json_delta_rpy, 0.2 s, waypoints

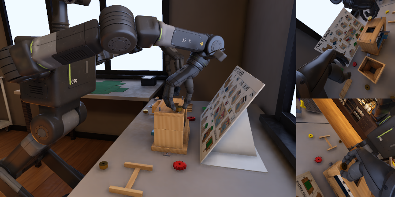R 509 -72 169, 0 0 -100, -90 -44 0, 25, tips 15 27 124, 24 66 126, 7 67 125, -10 40 66, -22 40 59. L 446 255 222, 0 0 -100, -85 53 0, 26, tips 15 -26 124, 24 -67 125, 6 -67 125, -10 -40 66, -22 -39 59. Base. Camera 573 -701 377, -25 93 -28, 97 25 -2

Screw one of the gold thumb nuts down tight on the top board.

{"right": {"position": {"x": -0.1, "y": -0.5, "z": -1.0}, "rotation": {"roll": 0.1, "pitch": -0.7, "yaw": -9.5}, "grip": 0.19, "thumb": {"thumb_x": 0.0, "thumb_y": 4.0, "thumb_z": 0.0}, "index": {"index_x": 0.0, "index_y": -1.0, "index_z": -1.0}, "middle": {"middle_x": 0.0, "middle_y": -4.0, "middle_z": 0.0}, "ring": {"ring_x": 0.0, "ring_y": 0.0, "ring_z": -0.5}, "little": {"little_x": -0.3, "little_y": 0.3, "little_z": -0.8}}, "left": {"position": {"x": 0.1, "y": -0.3, "z": 0.0}, "thumb": {"thumb_x": -0.1, "thumb_y": 0.1, "thumb_z": 0.0}, "index": {"index_x": 0.0, "index_y": 0.8, "index_z": 0.0}, "middle": {"middle_x": 0.0, "middle_y": -0.1, "middle_z": 0.0}, "ring": {"ring_x": 0.0, "ring_y": 0.0, "ring_z": 0.1}, "little": {"little_x": 0.2, "little_y": -0.1, "little_z": 0.0}}, "base": {"forward": 0.2, "left": 0.0, "turn_left": 0.0}}
